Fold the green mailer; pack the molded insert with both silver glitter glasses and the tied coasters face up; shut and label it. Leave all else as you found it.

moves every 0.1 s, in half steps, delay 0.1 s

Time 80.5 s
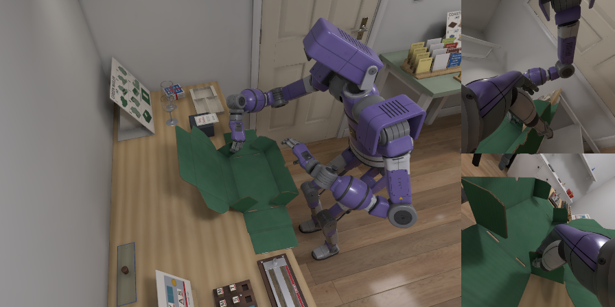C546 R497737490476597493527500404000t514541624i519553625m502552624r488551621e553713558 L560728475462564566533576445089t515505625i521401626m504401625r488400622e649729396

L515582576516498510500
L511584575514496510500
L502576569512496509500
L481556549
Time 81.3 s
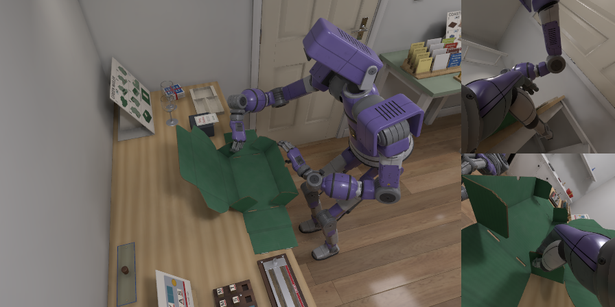C546 R497738490472596493526500403000t514541624i519553625m502552624r488551621e554714560 L556752498453548575526588460090t515506624i521401625m504401625r488400622e650738428

R517522513493500527500 L457482491
R516522510495500528500 L461482490
R515524506497502526500e552520522 L467488491r499500500
R514524504502502525500e546520514 L481492495
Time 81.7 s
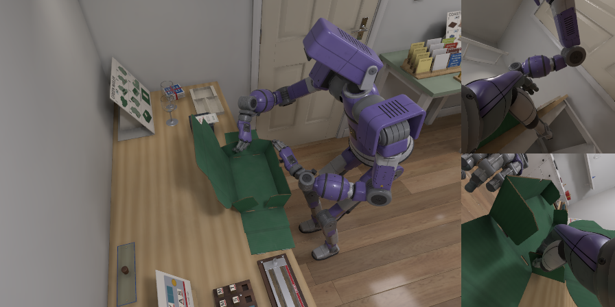C546 R500740492453588488527501404000t514541624i519553625m502552625r488551621e565718568 L547749497454548574526588459090t515506624i521401625m504401625r488400622e642740426

R513524499505500526500
R512522495508498523500
R511520490509498521500 Lr499499499
R510518486510500517500
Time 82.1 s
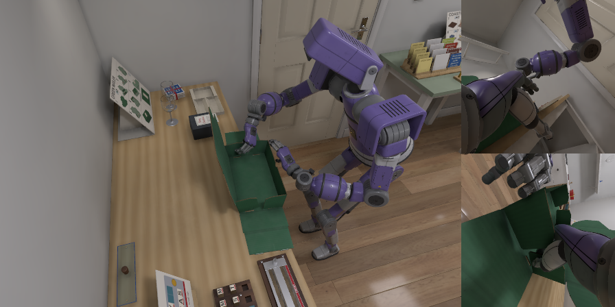C546 R503743492437577490526509404000t514541624i519553625m502551624r488550621e572721570 L545748496454548574526588459090t515506624i521401625m504401625r488401622e639740426

R508514486511500513500
Rm503490495r500498499 Lr499498500
Ri501479489
R504508499t503533482m501491496
